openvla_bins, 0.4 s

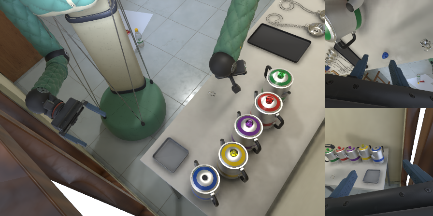R -232 68 823, 89 44 -7, -43 80 -42, 110. L 303 -142 1015, 48 3 88, -87 15 47, 50. Camera 981, -16 -49 -86

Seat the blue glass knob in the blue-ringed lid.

128 128 128 128 128 128 255 136 107 180 186 92 160 117
